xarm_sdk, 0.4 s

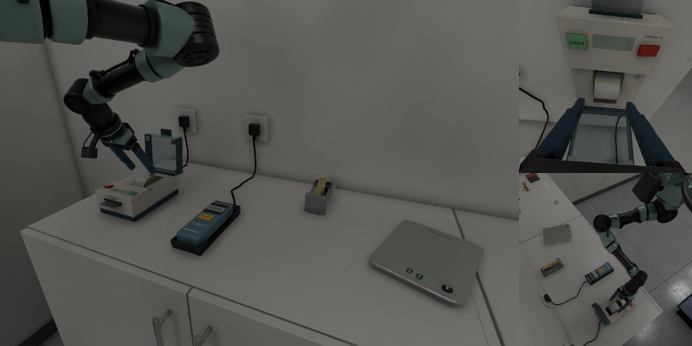R 442 169 107, 50 0 -86, 0 100 0, 66. Camera -114 -430 412, 84 36 -39, 40 -92 0
arm.set_servo_cartesian([441.7, 169.0, 106.7, 179.8, 30.2, 179.7])
arm.set_gripper_position(699)

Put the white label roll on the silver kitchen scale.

arm.set_servo_cartesian([444.8, 169.0, 94.5, 179.8, 30.1, 179.7])
arm.set_gripper_position(667)
